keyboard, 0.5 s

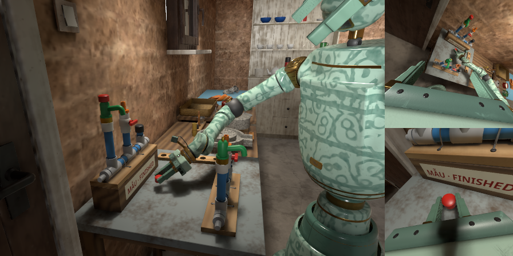R -129 456 796, -80 53 -28, -33 0 94, 30. L 200 -43 445, -57 73 37, 12 -36 92, 110. Base. Camera 1242, 0 31 95, 100 1 0

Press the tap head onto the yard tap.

R> d52 r100 s38 k1 q11 j1 x10
